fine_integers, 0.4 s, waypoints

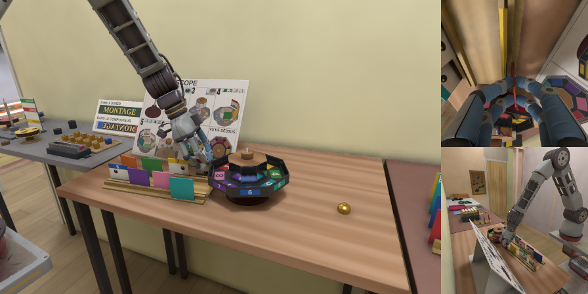R 787 -154 61, 12 -39 -91, 95 30 0, 0, tips 19 -8 146, 18 7 147, -18 8 147, -18 -6 147. Base. Camera 228 -565 380, 79 49 -37, 51 -86 -5
78666,-15370,6111,16510,22418,-3448,0,1861,-769,14633,1842,724,14659,-1842,846,14656,-1842,-645,14689,0,0,0

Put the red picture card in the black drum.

78660,-15365,9179,16512,22419,-3444,0,1861,631,13933,1842,-1207,13635,-1842,-1054,13656,-1842,1255,13589,1,2,0
